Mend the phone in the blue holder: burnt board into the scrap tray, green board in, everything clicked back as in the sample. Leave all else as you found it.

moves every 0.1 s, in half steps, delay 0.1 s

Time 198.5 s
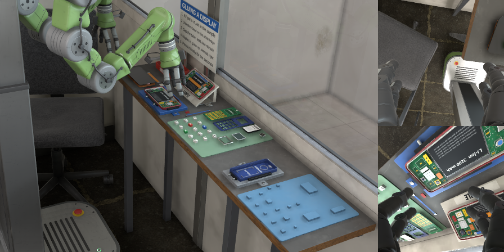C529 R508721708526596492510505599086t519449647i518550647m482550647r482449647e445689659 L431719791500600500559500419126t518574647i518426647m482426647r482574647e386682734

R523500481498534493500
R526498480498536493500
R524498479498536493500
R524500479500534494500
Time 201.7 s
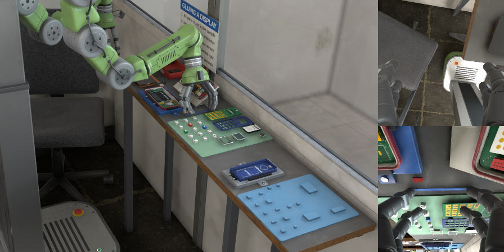C529 R528733693521590463587500549079t518451647i518547646m482536647r482464647e458689667 L431719791500600500559500419126t518574647i518426647m482426647r482574647e386682734

Rt500520498i500474497m500480495r500520495
R499502498500500500500t500521498i500471496m500479495r500521495
Rr500514497
R499500498m500495499r500505499
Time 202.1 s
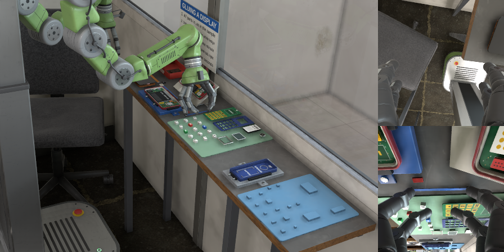C529 R528733693521590463587500549079t518452646i518547646m482517642r482483642e458689667 L431719791500600500559500419126t518574647i518426647m482426647r482574647e386682734

R499496498m500500501
R499490498
R499484498
R499482498
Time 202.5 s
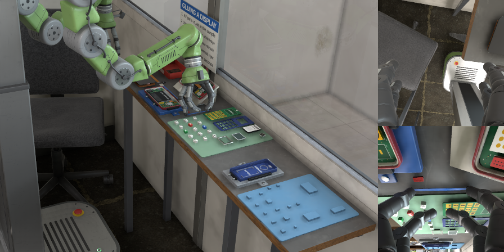C529 R528732693521590463587500549079t518452646i518547646m482515642r482485642e458689667 L431719791500600500559500419126t518574647i518426647m482426647r482574647e386682734

R498486500
hold
hold
hold
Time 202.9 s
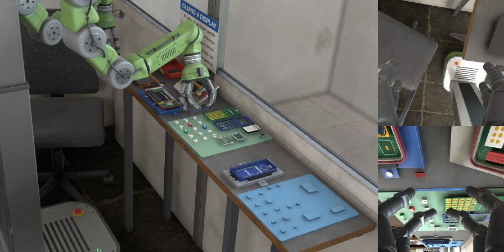C529 R528730693521590463587500549079t518452646i518547646m482516643r482485642e458689667 L431719791500600500559500419126t518574647i518426647m482426647r482574647e386682734

R496482501500494500500
R490464506500486500500
R484462514500478500500
R479468519500470500500
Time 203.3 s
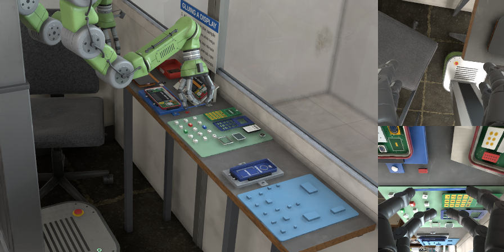C529 R527725694523590464584500555079t518452646i518547646m482516643r482485642e457688667 L431719791500600500559500419126t518574647i518426647m482426647r482574647e386682734

R476476521500464500500
R476482521500464500500
R478488521500466500500
R478492521500464500500
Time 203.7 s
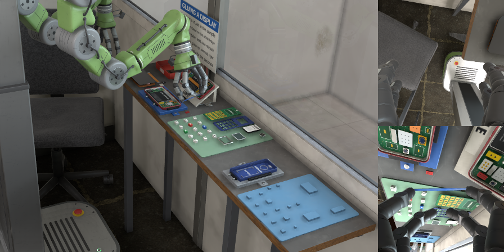C529 R522720700533590473564500577079t518452646i518547646m482516643r482485642e451689665 L431719791500600500559500419126t518574647i518426647m482426647r482574647e386682734

R477494519500464500500
R476496521500466500500
R478498521500466500500
R478500521500464500500
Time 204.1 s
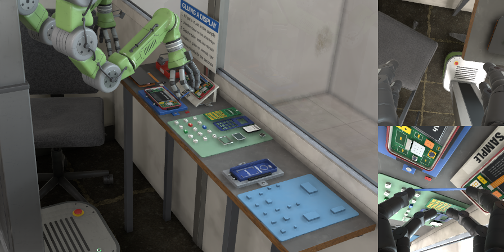C529 R518719704538590481545500589079t518452646i518547646m482516643r482485642e447690662 L431719791500600500559500419126t518574647i518426647m482426647r482574647e386682734

R479500519500464500500
R477498519500464500500
R477498519500464502500
R479500519502466500500
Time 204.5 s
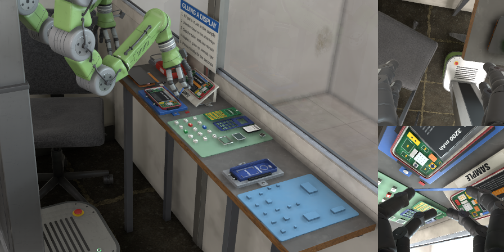C529 R513719709542590491519501598079t518452646i518547646m482516643r482485642e443692659 L431719791500600500559500419126t518574647i518426647m482426647r482574647e386682734

R478500521502466500500
R478500521500464500500
R479500519500464500500
R479502519500466500500
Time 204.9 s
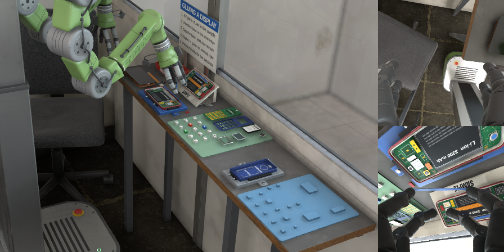C529 R508719715542590504489501599079t518452646i518547647m482516643r482485642e440693655 L431719791500600500559500419126t518574647i518426647m482426647r482574647e386682734

R478504521500464500500
R478510521500464500500
R479516519502464500500
R479520517502466500500
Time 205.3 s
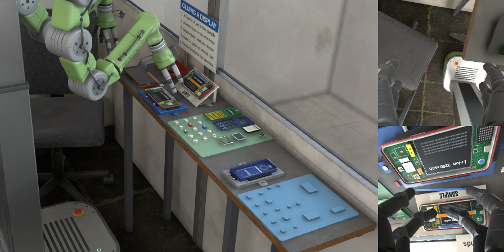C529 R504721720540591514466501594079t518452646i518547646m482516643r482485642e438693653 L431719791500600500559500419126t518574647i518426647m482426647r482574647e386682734

R484528513500476500500
R490532508500484500500
R495524503
R498514500
